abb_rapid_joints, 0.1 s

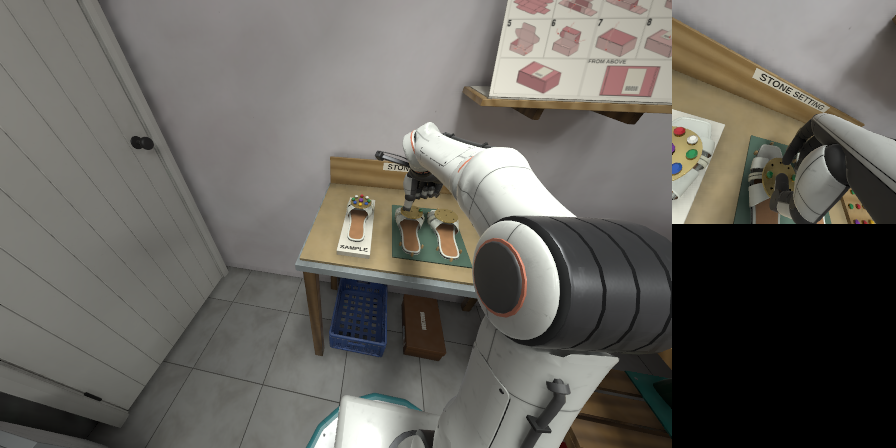R joints -7 11 90 -38 56 26, 707 29 912, 0 0 -100, 92 -39 0, 6, tips 24 46 155, 25 86 157, 9 61 101, -14 58 87, -31 57 78. Torso joints 287. Base. Camera 25 172 1364, 76 14 -64, 18 -98 0
MoveAbsJ [-6.6,11.3,90.1,-38.1,55.6,25.7], vmax, fine, tool0;
g_MoveTo 6.4;
Set_thumb [24.3,46.0,155.0];
Set_index [25.2,86.3,156.9];
Set_middle [9.3,61.2,101.3];
Set_ring [-13.8,57.9,86.8];
Set_little [-30.8,56.6,78.0];
Set_torso [287.3];
Set_base [0.0,0.0,0.0];

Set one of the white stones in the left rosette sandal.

MoveAbsJ [-3.1,11.4,89.0,-35.4,55.2,21.0], vmax, fine, tool0;
Set_thumb [24.1,45.9,155.0];
Set_index [25.1,86.1,156.8];
Set_middle [9.3,61.2,104.3];
Set_ring [-13.8,58.3,89.1];
Set_little [-30.4,56.3,79.8];
